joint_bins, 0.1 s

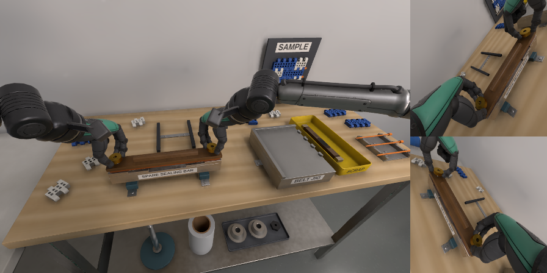R joints 109 56 -103 115 74 -53 36, 516 -121 950, -1 0 -100, 87 49 -1, 21, tips 15 27 125, 24 63 126, 5 64 126, -10 43 56, -22 42 51. L joints 117 55 -113 116 71 -50 43, 518 131 949, 1 1 -100, -90 44 0, 21, tips 16 -28 124, 24 -65 125, 6 -63 125, -10 -43 56, -22 -42 51. Torso joints 232. Base. Head -12 31. Camera 150 -17 1294, 76 -17 -63, -20 -98 3

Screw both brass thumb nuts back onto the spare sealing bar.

128 120 129 130 114 105 171 17 128 128 128 128 128 128 128 128 128 128 128 128 128 128 128 119 128 138 113 171 127 55 16 128 128 128 128 128 128 128 128 128 128 128 128 128 128 128 128 128 128 128 128 128
